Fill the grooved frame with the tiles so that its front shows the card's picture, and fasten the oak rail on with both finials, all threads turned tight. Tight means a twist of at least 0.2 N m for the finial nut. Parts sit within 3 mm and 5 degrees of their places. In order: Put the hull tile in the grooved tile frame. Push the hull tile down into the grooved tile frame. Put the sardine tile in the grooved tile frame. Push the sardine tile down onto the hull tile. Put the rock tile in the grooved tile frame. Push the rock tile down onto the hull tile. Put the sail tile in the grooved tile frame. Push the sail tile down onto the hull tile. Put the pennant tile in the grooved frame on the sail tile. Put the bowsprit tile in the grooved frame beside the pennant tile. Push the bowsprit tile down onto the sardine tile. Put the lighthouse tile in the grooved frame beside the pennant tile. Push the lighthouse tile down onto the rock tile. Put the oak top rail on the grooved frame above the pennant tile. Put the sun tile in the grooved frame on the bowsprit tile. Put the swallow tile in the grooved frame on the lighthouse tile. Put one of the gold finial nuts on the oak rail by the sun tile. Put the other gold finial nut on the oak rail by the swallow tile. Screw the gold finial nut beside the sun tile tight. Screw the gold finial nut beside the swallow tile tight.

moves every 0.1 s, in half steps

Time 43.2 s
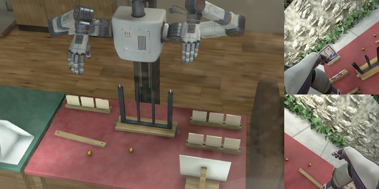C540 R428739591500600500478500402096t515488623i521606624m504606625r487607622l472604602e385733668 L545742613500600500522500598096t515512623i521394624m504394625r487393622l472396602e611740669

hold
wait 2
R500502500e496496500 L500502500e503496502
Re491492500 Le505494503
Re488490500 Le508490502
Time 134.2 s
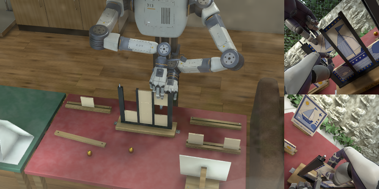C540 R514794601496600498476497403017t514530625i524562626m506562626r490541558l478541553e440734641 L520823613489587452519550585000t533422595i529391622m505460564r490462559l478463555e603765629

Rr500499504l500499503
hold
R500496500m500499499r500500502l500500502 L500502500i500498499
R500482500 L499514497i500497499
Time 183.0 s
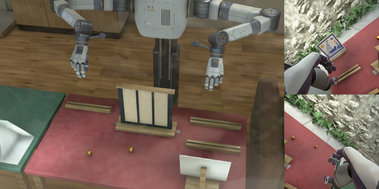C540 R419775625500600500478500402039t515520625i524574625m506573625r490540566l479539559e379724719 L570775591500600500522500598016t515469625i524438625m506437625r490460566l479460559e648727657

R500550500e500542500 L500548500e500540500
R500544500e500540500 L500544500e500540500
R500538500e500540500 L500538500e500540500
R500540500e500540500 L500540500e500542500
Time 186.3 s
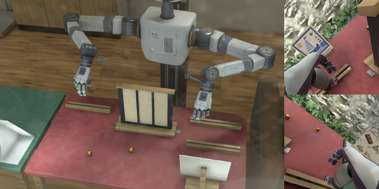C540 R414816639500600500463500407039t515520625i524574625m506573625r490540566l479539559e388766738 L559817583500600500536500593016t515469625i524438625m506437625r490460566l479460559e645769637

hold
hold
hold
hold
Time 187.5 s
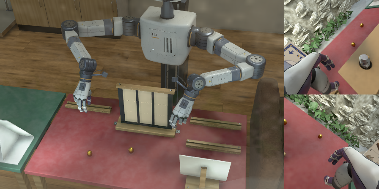C540 R417823615500600501468501405041t515519624i524575626m506574625r490540566l479539559e389765711 L532817576489599508555499584040t515481624i524426625m506425625r490460566l479460559e627771620

R511530389497494501500 L387526469509526517500
R510530391497494501500 L389530468509526517500
R513530390498494499500 L391540469508528518500
R512530392500494500500 L394544469508526518500
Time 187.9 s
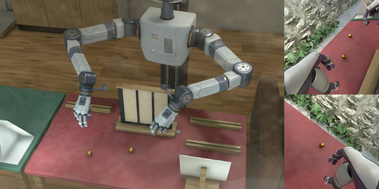C540 R419830591500600501473501404041t515519624i524575626m506574625r490540566l479539559e396768691 L506823570480596519571501570040t515481625i524426625m506425625r490460566l479460559e610775610

R513530390e555516405 L396550470506526517500
R513528390497496501500 L396554470507526516500
R512530397497494501500 L401556472507524516500
R509526406497494501500 L409554475507522516500
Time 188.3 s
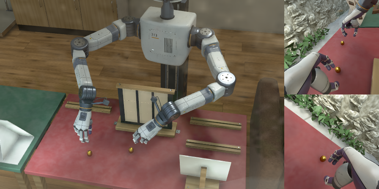C540 R422836570500600501476501403041t515519624i524575626m506574625r490540566l479539559e409772673 L486833565474592529582505557040t515481625i524426625m506425625r490460566l479460559e589786606

R506520428 L429544479505516512500
R505512450497498501500 L451530484502512508500
R502506476 L476514494
L491504500501502503500
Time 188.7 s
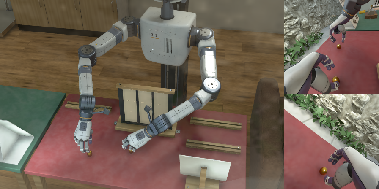C540 R423839559500600500478500402041t515519624i524575626m506574625r490540566l479539559e418777664 L475840562472590534587508549040t515481625i524426625m506425625r490460566l479460559e574793607

hold
hold
hold
R499514497 L500514500
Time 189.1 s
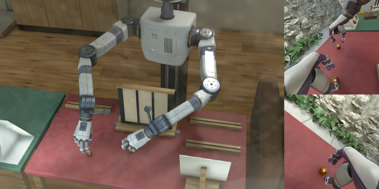C540 R423839559500600500478500402041t515519624i524575626m506574625r490540566l479539559e418777664 L475840562471589534587509549040t515481625i524426625m506425625r490460566l479460559e574793607

R499530497 L502530501
R501542498 L502542501
R499544497 L501542498
R498538499e510514494 L500538500
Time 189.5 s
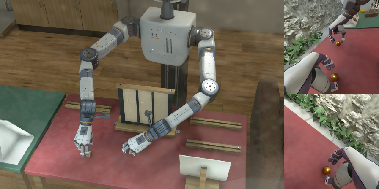C540 R423847558500600500478500402041t515519624i524575626m506574625r490540566l479539559e420781663 L475847562471589534587509549040t515481625i524426625m506425625r490460566l479460559e573797608

R500532500 L499532502
R500518500 L500518500
hold
R500500500
Rt500506500i499493500m500495500 L500500500t500494500i500504500m500505500
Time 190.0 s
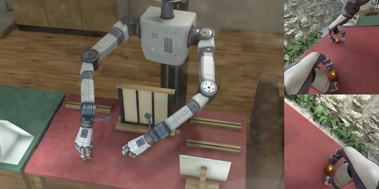C540 R423850559500600500478500402041t515519624i524575626m506574625r490540566l479539559e421782663 L475851562471589534587509549040t515481625i524426625m506425625r490460566l479460559e571799609

hold
Ri500493499m500495500 Lt500494500i500504500
Rt500505500i500493499m500495500 Lt500495500i500504500m500505500
Rt500504500i500494500m500495500 Lt500495500i500504500m500505500
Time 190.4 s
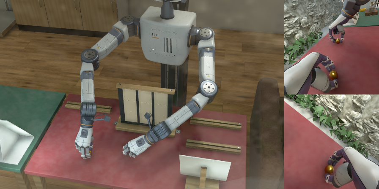C540 R423850559500600500478500402027t515525625i524566625m506568625r490540566l479539559e421782663 L475851562471589534587509549029t515475625i524431625m506431625r490460566l479460559e571799609

Rt500505500m500495500 Lt500495500i500504500
Rt500500499i500501500m500495500 Lt500495500i500504500m500505500
Rm500495500 Lt500500499i500504500m501500500
Rm500495500 Lt500496499i500501500m500501500
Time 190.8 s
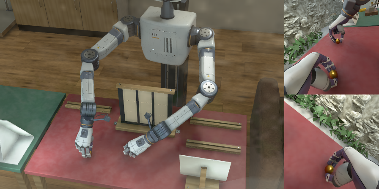C540 R423850559500600500478500402023t515526624i524565626m506563625r490540566l479539559e421782663 L475851562471589534586509549023t515472625i524434625m506435626r490460566l479460559e571799609

Rt500505499i500496499m500500499 Lt501491497i499502499m500503498r500500498l500500499
Rt501511499i499494499m500499499r500500498l500500498 Lt501486497i499503499m500505498r500500497l500500497
Rt501509499m500500499r500500497 Lt501488497i499504499
Rm500498499l500500497 Li499505498m500506498r500500497
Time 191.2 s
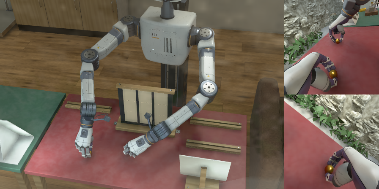C540 R423850559500600500478500402021t515528624i524564625m506563625r490540564l479539558e421782663 L475851562471589534587509549021t515470624i524434625m506435625r490460563l479460557e571799609

Rt501508498m500497499r500500497 Li499506498r500500497l501499498
Rr500500497l501501498 Ll501499498
R500502500l501501498 Lr500500497l501499498
Ri500495499r500500497l501501498 Ll500500498
Lr500499497l500500498
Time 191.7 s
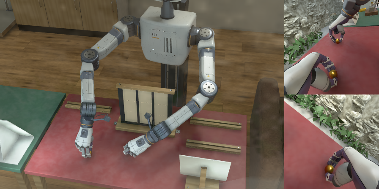C540 R423850559500600500478500402020t515528624i524564626m506563625r491540560l479540555e421782663 L475851562471589534587509549021t515470624i523434625m506435625r490460559l479459554e571799609

Rr500501497l500500498
Lr500499498l500499498
hold
R500498500r499501499l500501499 L500498500
R500484500 L500484500r500499499
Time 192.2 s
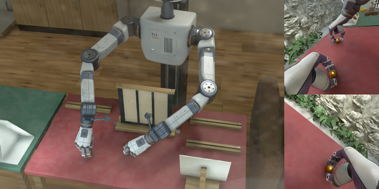C540 R423850559500600500478500402020t515528624i524563626m506563625r490541557l479541553e421782663 L475851562471589534587509549021t515470624i523434625m506435625r490459557l478459551e571799609

R500466500 L500466500e511478492
R502436501500498500500 L502438501500498500500e521462487
R506414510500496500500 L506418506500496500500r499498499
R521404528500490500500t501509498i499494498m500496498r500501499l500500499 L520402513498484499500
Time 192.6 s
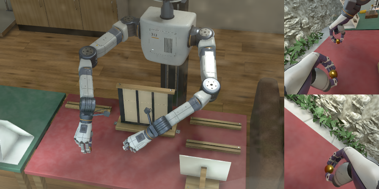C540 R423840559500600500479500402020t515528624i524564626m506563625r490542557l478541552e418777664 L475840562471590534586509551021t515470624i523434625m506435625r490458556l478458551e575793607

R536404547500482500500t501510498e449442543 L533400523500472500500
R544406561500478500500t501511498i498493498m500495498 L544398531500464500500
R548408566502476501500t501511497 L547402535502462501500
R548412566503474499500 L545404534502462501500
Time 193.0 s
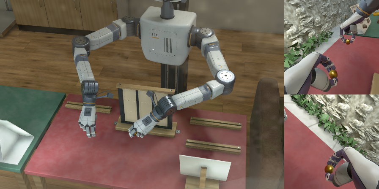C540 R431822570499600499492499400020t515528624i524563625m506562625r490543556l478541551e408766673 L483821567465590526573509568021t515470624i523434625m506435625r489457556l478458551e593779605

R548412566501474498500 L543406533502462501500e569428511
R548412566501474498500e472458542 L545406534500460500500
R548410566501474498500e478454540 L544404536500460500500
R550408567503474499500 L546402537502460501500
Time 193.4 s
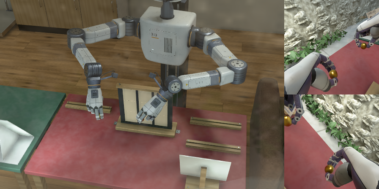C540 R440804582500600499510499400020t515528624i524563626m506562625r490543556l478541551e403758682 L491802573458590515552510585021t515470624i523434625m506435625r489457556l478458551e605766608

R548412566503476499500 L549410536503462499500
R549412564501474498500 L552416538503460499500
R550414567500474500500 L556426543503460499500
R552418570500474500500 L564436549501462498500
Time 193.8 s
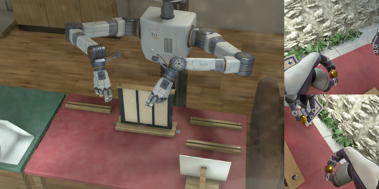C540 R450787595500600499526499404020t515528624i523563626m506562625r490543556l478541551e400752688 L501786581455589504528509596021t515470624i523434625m506435625r489457556l478458551e612758612

R557426575503474499500e495468525 L571444553501462498500
R555442574503476499500e495470525 L578456557501462498500
R550458567501478498500 L581462561503460499500
R535490544501486498500 L577476559503464499500
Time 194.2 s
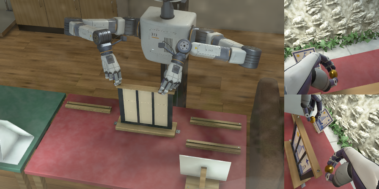C540 R460775609500600499541500409020t515528624i523563626m506562625r490543556l478541551e399747693 L516776591456589492502510599021t515470624i523434625m506435625r489457556l478458551e620752617

R517518523 L568490551503468499500
R506522506 L544512531501480498500
R500512500500498500500 L522526514502490497500
R501502498500498500500 L507524504
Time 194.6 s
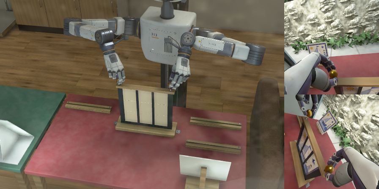C540 R463778612500600500544500410020t515528624i523563626m506562625r490543556l478541551e398748694 L526777598457589485486510599021t515470624i523434625m506435625r489457556l478458551e625752620

L502512501503498499500
L499502502
hold
hold
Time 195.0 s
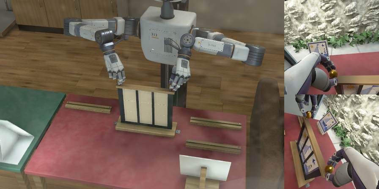C540 R463778612500600500545500410020t515528624i523563626m506562625r490543556l478541551e398748694 L526778598458589486485509599021t515470624i523434625m506435625r489457556l478458551e625752620

R500502500 L499504502e501492503
R500504500 L500508504e499496502
R500506500 L501508503
R500504500 L502506501i500505499
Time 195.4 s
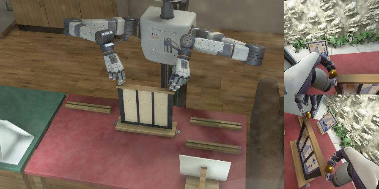C540 R463779612500600500545500410020t515528624i523563626m506562625r490543556l478541551e398748694 L526779599458589486485509599021t515470624i524434625m506435625r489457556l478458551e625752620

R500506500 L500506500
R500506500500504500500 L500508500500504500500
R500506500500516500500 L500508500501518498500
R500502500500532500500 L502508497501532498500
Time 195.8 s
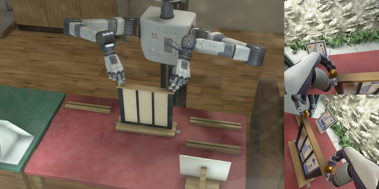C540 R463780612500600500538500408020t515528624i524563626m506562625r490543556l478541551e398749694 L526780599457590488493509599020t516470624i524434625m506435625r489457556l478458551e626753621

R500500500500540500500 L503508495500540500500
R500500500500544500500 L503506495500544500500
R500502500499544502500 L500506496500544500500
R501502498499544502500e515472490 L498502495500544500500
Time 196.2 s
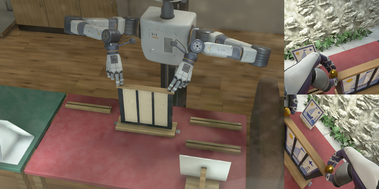C540 R463780612500600499510499400020t514528624i523563626m506563625r490543556l478541551e399745694 L526781599456590501521509597020t515471624i524435625m506436624r489457556l478458551e634758626

R500502500502544501500 L500502496502544501500
R499502497502542501500 L498500495500542500500
R498502499500536500500 L496500495497538489500e500496500
R498502499500532500500 L492498498492530477500
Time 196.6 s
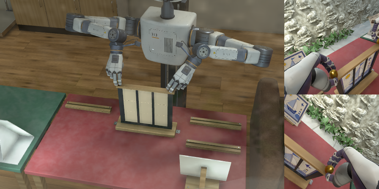C540 R463780612500600499483499401020t514528624i523563625m506562625r490543556l478541551e402740691 L526781598462592512547509588020t516471624i524435625m506437624r489457556l478458551e637760629

R498502499500544500500 L491496500490526469500
R498502499502564501500 L491496500488524468500
R500502500502586501500e554456452 L491496500485526469500
R500502500500600500500 L491498500485526469500
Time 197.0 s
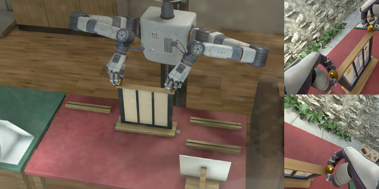C540 R463780613500600500441500420020t514528624i523563625m506562625r490543556l478541551e409735685 L526781598484598508563504578020t515471624i524436625m506437624r489457556l478458551e631756624

R500502500500606500500e581446444 L491496500484524471500
R501504498500606500500e598424459 L491496500483528472500
R501504498502610501500e618402474 L493496501486546483500t500488497i499502500m500503499
R499502497502610501500e611426473 L496498500494568494500
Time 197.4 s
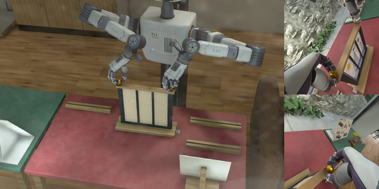C540 R463780613500600500402500480020t514528624i523563625m506562625r490543556l478541551e427721676 L526781599500600500581500559020t516472625i524436625m506437624r489457556l478458551e625753620

R499502497500608500500 L498500499498588499500
R499502497500606500500t503511498i499493498m500497499e564502458 L497500496500602500500
R498504499501606498500e563502464 L495500497500610500500
R499502497501606498500 L497500498502616501500
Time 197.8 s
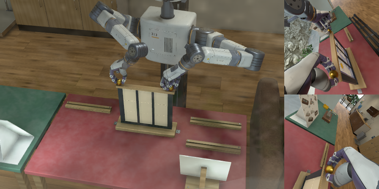C540 R463780613500600500414500550020t514528624i524563625m506563625r490543556l478541551e442717669 L526781598500600500600500494020t517471625i523436625m506437625r489457556l478458551e624758618

R499502497500592500500e533516473 L497500498500618500500
R497504496501574498500e521516479 L497500498500616500500t498489497i500503499
R497502498499546497500 L497500498500618500500
R497502496499520497500t504510497m499495498 L498500499501614498500e402500462
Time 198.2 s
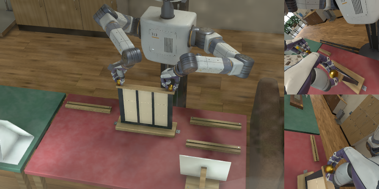C540 R463780613500600500443500582020t514528624i524563626m506563625r490543556l478541551e447720665 L526781598499600500566500425020t517470624i524435625m506436625r489457556l478458551e610761610

L496500500501602498500
L497500501501580498500t496490497
L498500499501550498500
L498500499499522497500
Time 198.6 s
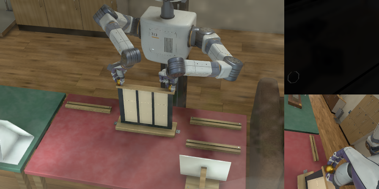C540 R463780613500600500444500583020t514528624i524563625m505563625r490543556l478541551e447720665 L526781598499600501525501403020t516470624i524435625m506436625r489457556l478458551e595761606

R498502499
hold
hold
Rt502506499i499496499m500498499 L497500501498496499500t499494498i500502499m500503499
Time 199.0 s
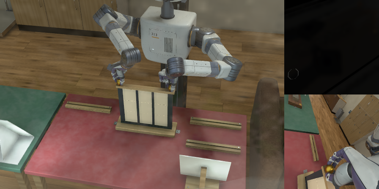C540 R463780613500600500444500583020t514528624i524563625m505563625r490543556l478541551e447720665 L526781598500600500524500403020t515470624i524435625m506436625r489457556l478458551e595761606

Rt500501500i500499500m500499500 L497500501498488499500t500499500i500501500m500501500
R497502496500500500500t500498500i500502500m500502500 L498500499500464500500t500502500i500498500m500498500e530492508
R499502497500498500500t500497500i500503500m500504500 L498500499501436498500t500503500i500496500m500496500
R498502499500486500500i500503500m500503500 L500500500501410498500
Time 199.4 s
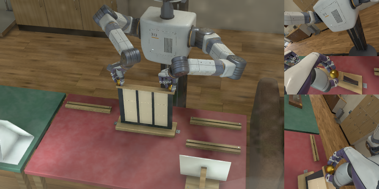C540 R462781612500600500443500582025t514526624i524565626m505566625r490543556l478541551e447720665 L525781598500600500551500414025t515473625i524432625m506433625r489457556l478458551e600760607

R500500500500466500500 L502500501500394500500i500499500m500498500
R502498501500434500500t501500500i500503500m500501500r500499502l500499501e493476521 L503500502500388500500i500501500e594494541
R502498501500406500500m501502500r500497503l500499504 L503498502500386500500
R501498503500390500500i500501500r500498506l500499503 L502498501498386499500
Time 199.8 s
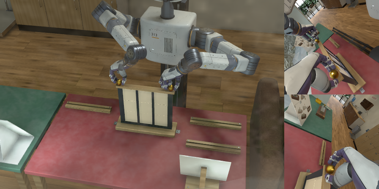C540 R463780612500600500411500545028t515525624i524568626m506568625r490541558l478540553e446716669 L526780598501600501596499472027t515474624i524433625m506432625r489457556l478458551e617759614

R499500502500388500500r500499504l501499506e455472548 L499500502497386501500
R497500501500390500500r500500503 L497500501499388502500t500501500r500502504l500501502
R498500499500392500500r500500502l501499504 L499500502499390502500i499499500r500501504l501503503
R500500500500390500500r500500502e424502558 L500500500499390502500e500460509
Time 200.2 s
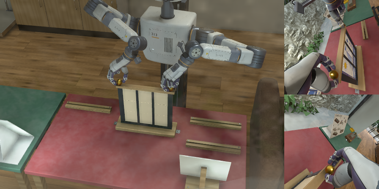C540 R463781612500600501404500472028t515525624i524568626m506568625r490540563l479539558e435713678 L526781598500600500589500546028t515475624i524432625m506432625r490458559l478460553e626755620

R500500500498388499500r500500502 L498500499500386500500r500500503l501502503
R499500502498386499500r500500502 L497500501500384500500r500500503
R497500501501386498500r500500502e405542564 L497500501498384499500r500500502l500499504
R496502500501388498500 L497500498499386497500r500500502l500499503
